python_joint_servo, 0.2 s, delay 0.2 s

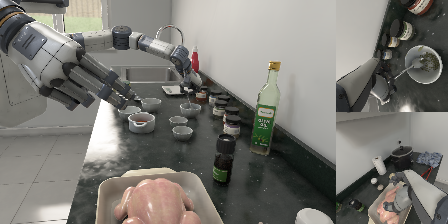R joints 110 73 -87 100 73 -58 92, 557 -290 285, 50 56 -66, 74 -68 -1, 59, tips 14 10 124, 24 83 126, 7 83 125, -10 40 66, -21 39 59. L joints 102 46 -117 62 -117 79 -137, 526 456 74, -40 39 -83, -82 -56 13, 0, tips 18 -37 107, 19 -56 106, 7 -44 67, -10 -41 60, -21 -41 54. Torso joints 568. Camera 731 -617 388, -25 91 -35, 96 27 3
right.servo_j([1.913, 1.269, -1.521, 1.747, 1.280, -1.016, 1.610])
right.gripper.move(0.059)
right.move_thumb(0.014, 0.010, 0.124)
right.move_index(0.024, 0.083, 0.126)
right.move_middle(0.007, 0.083, 0.125)
right.move_ring(-0.010, 0.040, 0.066)
right.move_little(-0.021, 0.039, 0.059)
left.servo_j([1.775, 0.803, -2.050, 1.082, -2.040, 1.375, -2.398])
left.gripper.move(0.000)
left.move_thumb(0.018, -0.037, 0.107)
left.move_index(0.019, -0.056, 0.106)
left.move_middle(0.007, -0.044, 0.067)
left.move_ring(-0.010, -0.041, 0.060)
left.move_little(-0.021, -0.041, 0.054)
torso.move(0.568)

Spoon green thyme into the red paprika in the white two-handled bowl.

right.gripper.move(0.058)
right.move_thumb(0.015, 0.010, 0.124)
right.move_middle(0.007, 0.084, 0.125)
right.move_ring(-0.010, 0.041, 0.066)
left.servo_j([1.758, 0.875, -2.002, 1.138, -1.990, 1.294, -2.361])
left.move_thumb(0.018, -0.040, 0.105)
left.move_index(0.019, -0.054, 0.105)
left.move_middle(0.007, -0.044, 0.066)
left.move_ring(-0.011, -0.041, 0.060)
left.move_little(-0.021, -0.041, 0.053)
